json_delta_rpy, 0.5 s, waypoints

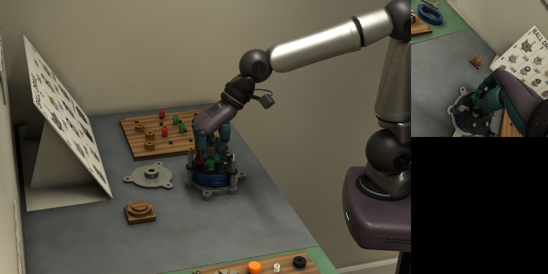R 503 157 75, 0 0 -100, 87 50 0, 5, tips 15 32 125, 16 58 126, 6 45 65, -10 42 58, -22 41 52. Base. Camera 454 1466 844, 4 -88 -48, -100 -6 3

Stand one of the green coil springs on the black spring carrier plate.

{"arm": {"position": {"x": -0.3, "y": -0.2, "z": 0.2}, "grip": 0.10, "thumb": {"thumb_x": 0.0, "thumb_y": -4.4, "thumb_z": -0.2}, "index": {"index_x": -0.6, "index_y": 4.7, "index_z": 0.0}, "middle": {"middle_x": 0.0, "middle_y": 0.0, "middle_z": -0.1}, "ring": {"ring_x": -0.2, "ring_y": -0.6, "ring_z": 0.6}, "little": {"little_x": 0.5, "little_y": -0.4, "little_z": 0.0}}}
